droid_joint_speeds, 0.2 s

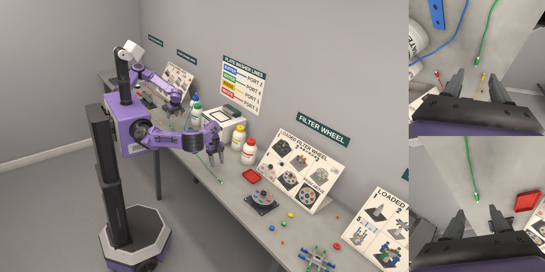R joints 132 60 37 119 54 101 -73, 441 -354 112, 2 -37 -93, 100 6 0, 56. L joints 113 51 62 121 54 112 -56, 422 242 120, -1 32 -95, -100 -8 -1, 56. Torso joints 781. Base. Camera -255 -1339 1108, 43 71 -56, 87 -49 5

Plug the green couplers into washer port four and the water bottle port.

[-0.18, -0.06, 0.02, -0.04, -0.02, -0.13, 0.20, 0.41, -0.16, -0.20, -0.09, -0.11, -0.10, -0.08, 0.13, 0.40, 0.000, 0.000, 0.000, 0.00]
